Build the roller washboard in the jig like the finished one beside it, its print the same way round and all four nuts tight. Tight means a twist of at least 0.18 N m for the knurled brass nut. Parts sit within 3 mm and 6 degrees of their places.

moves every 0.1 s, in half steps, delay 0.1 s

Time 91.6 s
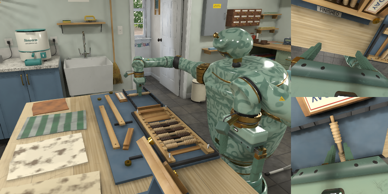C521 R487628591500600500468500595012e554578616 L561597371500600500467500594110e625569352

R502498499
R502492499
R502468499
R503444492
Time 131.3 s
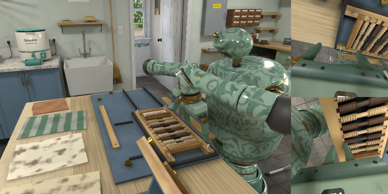C521 R546614485498600504406500466027e505569541 L544600422520598506467500594110e583556366

R517518494
hold
R504500498
hold
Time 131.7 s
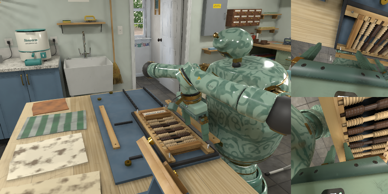C521 R549616484499600503406500466027e505571539 L544600422520598506467500594110e583556366

hold
hold
hold
R484504494500502500500
R470508488
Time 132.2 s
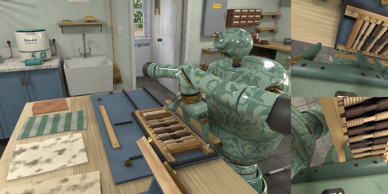C521 R547617483499600503406500467027e505571540 L544600422519598506467500594110e583556366

R479510492
R493510499
R500508500
R502504499
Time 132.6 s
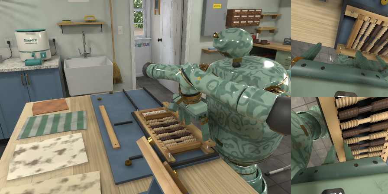C521 R544619482499600504406501467027e505572540 L544600422519598506467500594110e583556366

R500502500498500501500
R498504501
R497504499
hold
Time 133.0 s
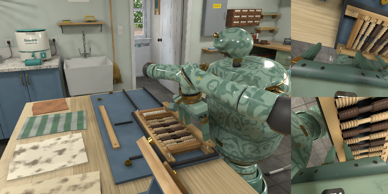C521 R544619482499600503406500467027e505572541 L544600422519598506467500594110e583556366

R495506498
hold
R500500500
R497500499
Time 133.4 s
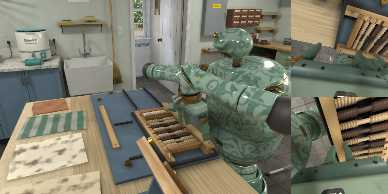C521 R543620482499600503406500467027e505573541 L544600422519598506467500594110e583556366

R500504500
R501506502
R503506501
R505504502
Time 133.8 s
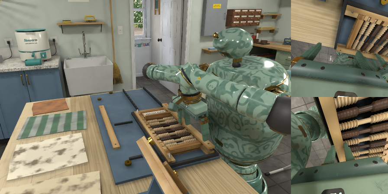C521 R544622482499600503406500467027e505574541 L544600422520598506467500594110e583556366

R505502502
hold
hold
R503504501
R503508501
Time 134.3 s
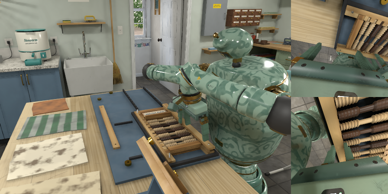C521 R544623482499600503406500467027e505574541 L544600422520598506467500594110e583556366

R503508501
R503508501
hold
hold
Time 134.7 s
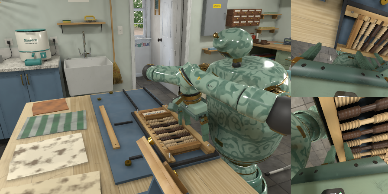C521 R544624482499600503406500467027e505575541 L544600422520598506467500594110e583556366

hold
R503500501502500499510 L497496499497500508500
R503496501502500499509 L495492498495500518500
R492472502 L493488499492500526500
R475450503 L490488498490500531500
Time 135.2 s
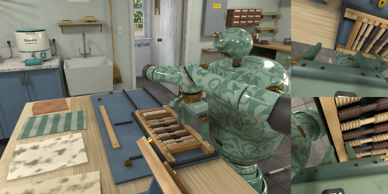C521 R544623482499600504406500467036e505573541 L543599422511599504467500594110e584555365

R440458508 L488486499489500534500
R408480512498500501514 L490486498489500532500
R395494516 L490488498490500527500
R390498516e506496550 L493490499493500519500
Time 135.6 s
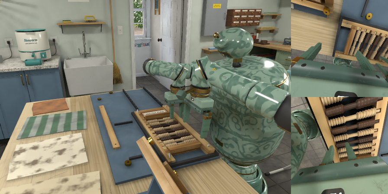C521 R526616484500600503406501467050e506568552 L540596421485599495467500594110e587554364

R390500514498500501500e506500537 L497494499496500511500
R392502515e505498524
R390500516
R390500516
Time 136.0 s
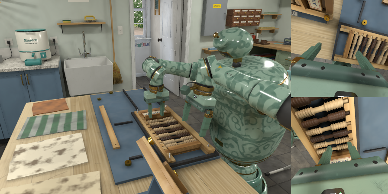C521 R502616487500600502406501467050e507567558 L540596421480598493467500594110e588554364

R390500516
R390500514
R390500514
R390500516
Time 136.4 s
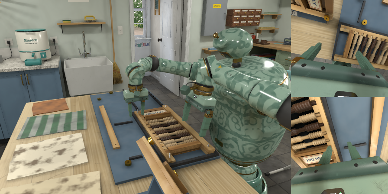C521 R478616490501600501406501467050e507566556 L540596421480598493467500594110e588554364

R390500516499500503500
R394500514
R410506511
R431514508
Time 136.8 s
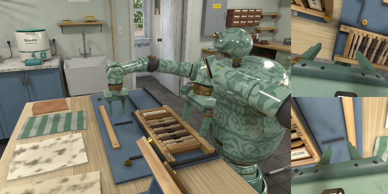C521 R455616493501600500406501467050e506566545 L540596421480598493467500594110e588554364

R456528505
R477536502
R492526502
hold
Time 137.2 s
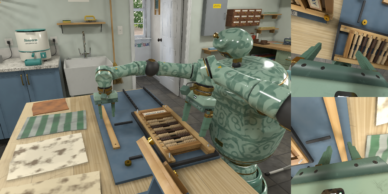C521 R449622494500600500406500467050e505569540 L540596421480598493467500594110e588554364

R502500499 L502498499
R500498500500500500500
R500500500
hold
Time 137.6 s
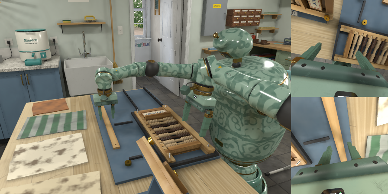C521 R449622494500600500406500467050e505570539 L540596421480598493467500594110e588554364

hold
hold
R502512499
R504526498
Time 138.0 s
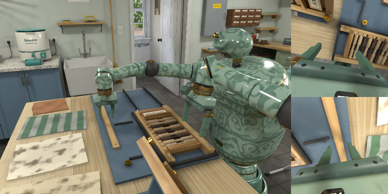C521 R449625494500600500406500467050e505570539 L540596421480598493467500594110e588554364

R502530499
R500524500
R502514499
hold
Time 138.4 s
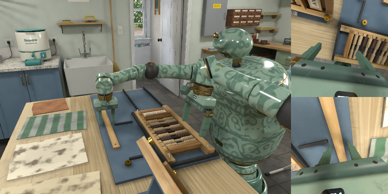C521 R449629493500600500406500467050e505573540 L540596421480598493467500594110e588554364

hold
R501498502500500500460
R501498502500500500460
R501498502498500501464
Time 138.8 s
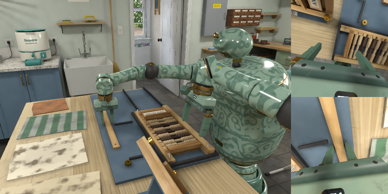C521 R449629494500600500406500467027e505573540 L540596421480598493467500594110e588554364

hold
R502494499
R502468499
R504438498
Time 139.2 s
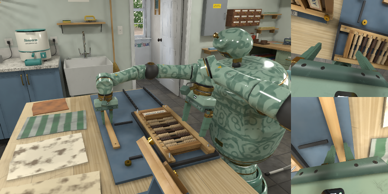C521 R449624493500600500406500467027e505572540 L540596421480598493467500594110e588554364

R524424489
R548430475502500499500
R572456460
R589484449e500498520
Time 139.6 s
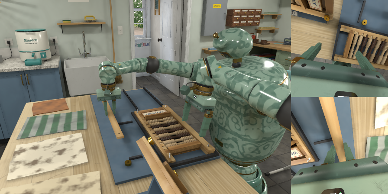C521 R461613487499600501406500467027e506563543 L540596421480598493467500594110e588554364

R596498446e500506513
R596500446
R600498444
R598500445
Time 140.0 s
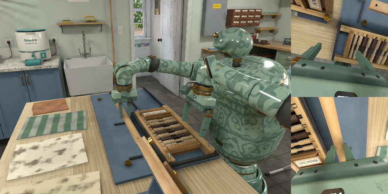C521 R479613477499600501406500467027e506564544 L540596421480598493467500594110e588554364

R594500447
R588502452
R563512466
R537524480
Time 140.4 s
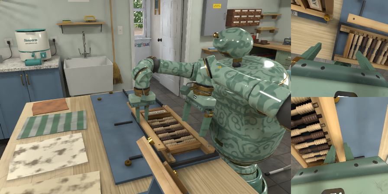C521 R497614467499600501406500467027e506565538 L540596421480598493467500594110e588554364

R516518492
hold
R502498499
hold
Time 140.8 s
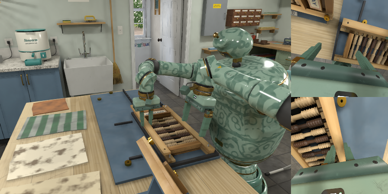C521 R499616466500600501406500467027e506567538 L540596421480598493467500594110e588554364

R500500500
hold
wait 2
R516502506
R529508511499500498500
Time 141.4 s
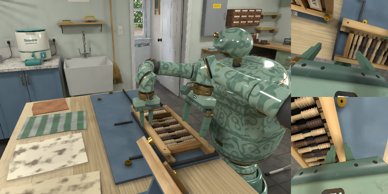C521 R500617466500600501406500467027e506567538 L540596421480598493467500594110e588554364

R523510507
R510510502
R502508499
R500504500
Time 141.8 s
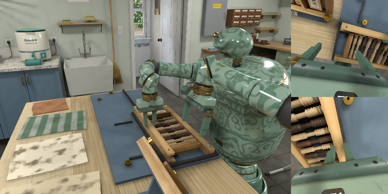C521 R503619467501600501406501467027e506569539 L540596421480598493467500594110e588554364

R503502501
R504504503
R505504502
R505506502
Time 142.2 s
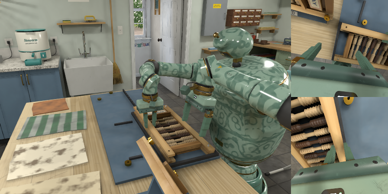C521 R503619467500600501406500467027e506569540 L540596421480598493467500594110e588554364

R505506502
R506506504
R506508504
R503502501
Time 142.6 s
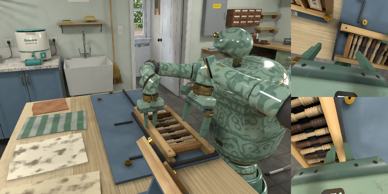C521 R504620468501600501406501467027e505570540 L540596421480598493467500594110e588554364

R502502499
R500504500
R497506499
R497506499
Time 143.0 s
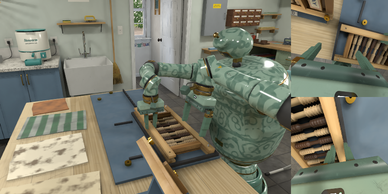C521 R504621468501600501406501467027e505570540 L540596421480598493467500594110e588554364

hold
hold
hold
R498502501
R497506499
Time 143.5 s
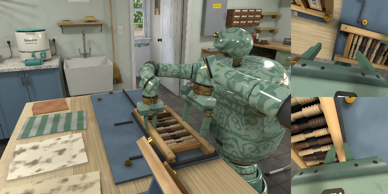C521 R504622468501600501406501467027e505571540 L540596421480598493467500594110e588554364

R497508499
R497508499
hold
R498502501
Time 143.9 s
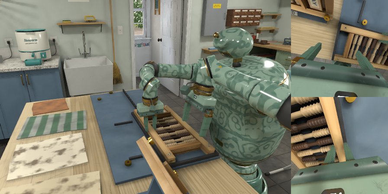C521 R504624467501600501406501467027e505572540 L540596421480598493467500594110e588554364

hold
hold
hold
R497500499501498502510 L511498477501500497500
R496496502501498502509 L521498450502500495500
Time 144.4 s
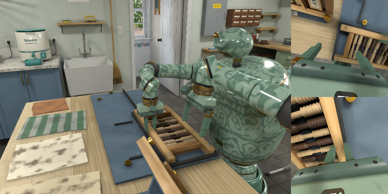C521 R503624468501600501406501466036e505571539 L541595418482598493467500594110e590554363

R492472506 L530498428503500492500
R481448516 L534496418504500489500
R453458537500494500500 L537494414504500489500
R425480557500488500510e502490547 L538496411502500490500
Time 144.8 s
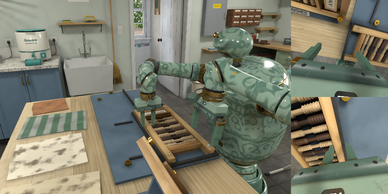C521 R498616471500600501407501465036e506566543 L548595402488599496467499595110e605559356

R412494566500488500500 L536496412502500490500
R412500566500488500500 L536496412502500490500
R414498567501488502500 L537496410502500490500
R413498568501488502500 L536496412501500488500
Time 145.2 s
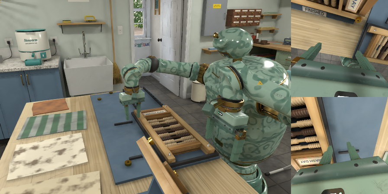C521 R478616486501600500410501456046e506565552 L556594382494600499468499595110e620564352

R410500567501488502500 L530496428502500490500
R410500567501488502500 L521498446501498493500
R413500568501488502500 L512498470
R416500566501490502500 L505498491499500498500
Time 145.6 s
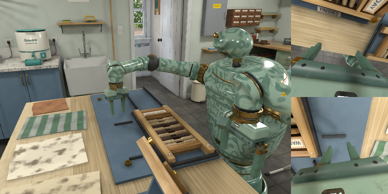C521 R456616502501600500415501447046e507565554 L561594370500600501467499594110e626567352

R427498556501490502500
R443498542501492502500
R468498522
hold
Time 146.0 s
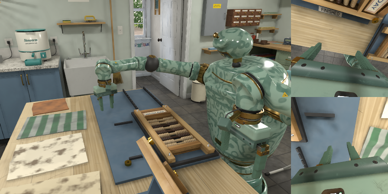C521 R446615509500600500418500443046e506565549 L561594370500600500467500594110e626566352

hold
R502500499
hold
B500494500
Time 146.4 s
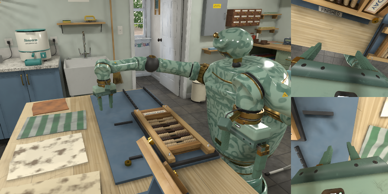C521 R446616509500600500418500443046e506565549 L561594370500600500467500594110e626566352

B500483500
B501471500
B501461499
B501452499
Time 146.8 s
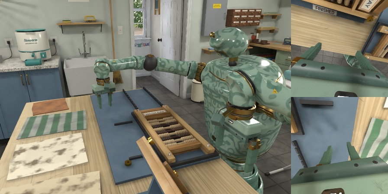C521 R442616520500600501418500443046e502565560 L557594381500600500467500595110e622566363

B501445499
B501441500
B501439500
B501439499
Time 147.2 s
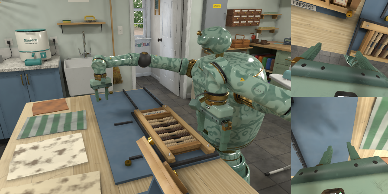C521 R432616548500600500417500444046e493565584 L547594409500600500467500595110e613566387

B501441499
B501446499
B501453499
B501461500
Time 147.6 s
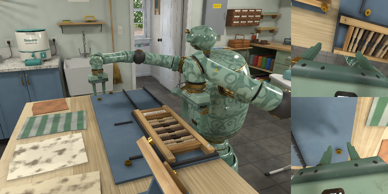C521 R424616568500600500417500444046e485565607 L539594428500600500468500595110e604566409

B501471500
B500483500
hold
hold
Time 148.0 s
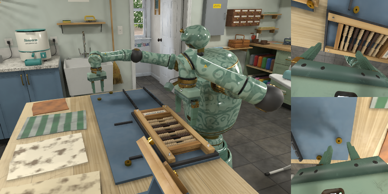C521 R422616576500600500417500444046e482565615 L537594436500600500468500595110e601566417

hold
hold
hold
hold
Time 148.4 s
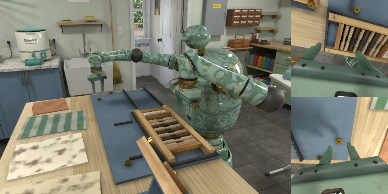C521 R422616575500600500417500444046e483565615 L537594436500600500468500595110e601566417

hold
R499512503
R498524505
R500530504
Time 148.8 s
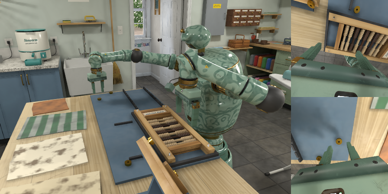C521 R421619576500600500417500444046e482567615 L537594436500600500468500595110e601566417

R502526499
R502516499
hold
hold
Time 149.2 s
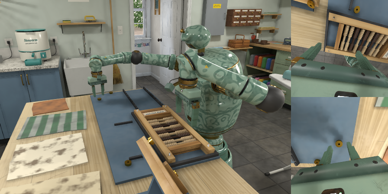C521 R422622576500600500417500444046e482569616 L537594436500600500468500595110e601566417

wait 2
R502514504 L476508491500490500460
R503530505 L449518482500480500460
R502536504 L430528473500472500460
R501530502 L418532468500466500476
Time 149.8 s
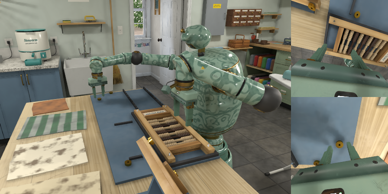C521 R422627576500600500417500444046e482571617 L529597433500600500458500591056e594566417

R502516499 L413532466498464501500
R502504499499500498460 L413532466499464503500
R500500500499500498460 L411532467499464503500
R500494500500500500465 L411534467499464503500
